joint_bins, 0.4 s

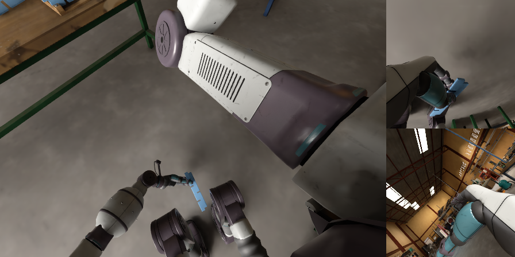R joints 112 -10 23 143 -55 -60 42, 513 -530 1214, 75 -64 15, -65 -70 30, 119, tips 21 -14 152, 30 130 154, 6 130 155. L joints 48 34 -61 83 87 -57 71, 307 -12 107, -54 -84 0, 0 -1 100, 1, tips 21 -47 153, 34 -67 155, 9 -69 155. Torso joints 115. Base. Head -25 69. Camera 289 -24 1013, 33 -15 -93, -42 -91 0

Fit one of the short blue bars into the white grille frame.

128 128 128 128 128 128 128 255 128 128 128 128 128 128 128 128 128 129 128 128 129 128 127 129 0 128 128 128 128 128 128 128 128 128 128 128 128 128 128 128
